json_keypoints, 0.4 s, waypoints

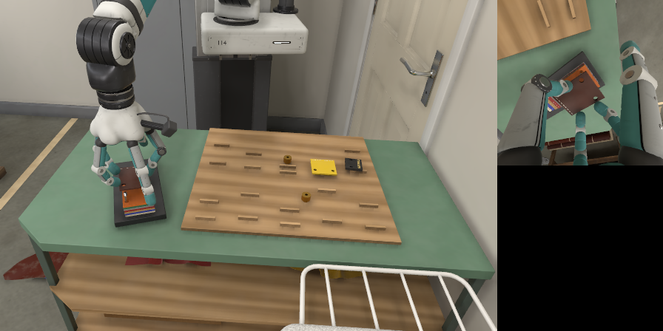R 699 -262 97, 0 1 -100, 17 -98 -1, 50, tips 0 -33 146, 93 -30 144, 19 27 145, -19 27 145, -100 -32 140. Base. Camera 1319 -119 540, -81 12 -57, 12 99 3
{"arm": {"points": [699.4, -262.9, 217.1, 693.0, -227.5, 97.4, 705.1, -296.7, 96.9], "thumb": [0.0, -33.0, 145.8], "index": [93.4, -30.4, 143.8], "middle": [18.8, 27.4, 145.4], "ring": [-18.7, 27.3, 145.5], "little": [-99.9, -32.4, 140.0]}, "base": [0.0, 0.0, 0.000]}

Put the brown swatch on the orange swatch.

{"arm": {"points": [699.5, -263.7, 206.4, 694.3, -235.7, 86.6, 703.9, -290.1, 86.2], "thumb": [0.0, -28.4, 144.1], "index": [93.9, -30.7, 143.5], "middle": [17.6, 23.9, 144.2], "ring": [-17.6, 23.9, 144.2], "little": [-100.4, -32.5, 139.9]}}
